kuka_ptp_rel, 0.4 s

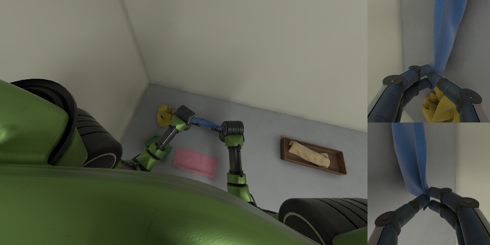R joints -18 -11 115 -1 -102 18, 471 -126 925, 67 0 -74, 74 0 67, 0, tips 0 -9 146, 12 7 147, -12 6 147. L joints -22 -10 114 -1 -103 22, 470 103 925, 67 1 -74, -74 0 -67, 0, tips 0 8 146, 12 -3 147, -12 -3 146. Torso joints 724. Base. Head 18 66. Camera 89 18 1707, 39 13 -91, 30 -95 0

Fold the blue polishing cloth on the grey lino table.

R: PTP_REL {A1 -1.83, A2 -4.94, A3 0.46, A4 -0.09, A5 4.91, A6 1.92}
L: PTP_REL {A1 -2.69, A2 -4.94, A3 0.52, A4 -0.45, A5 5.22, A6 2.78}
L: GRIP(0.3)
